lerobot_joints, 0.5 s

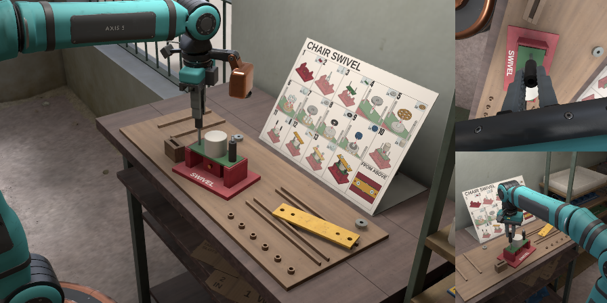R joints 11 -13 109 0 84 50, 512 -89 170, 0 0 -100, 87 49 0, 17. Camera -212 -989 757, 57 63 -52, 74 -67 0
{"j1.pos": 11.2, "j2.pos": -13.3, "j3.pos": 109.4, "j4.pos": 0.2, "j5.pos": 83.6, "j6.pos": 49.6, "grip.pos": 15}

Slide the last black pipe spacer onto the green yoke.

{"j1.pos": 11.3, "j2.pos": -12.9, "j3.pos": 113.6, "j4.pos": 0.2, "j5.pos": 79.1, "j6.pos": 49.4, "grip.pos": 11}
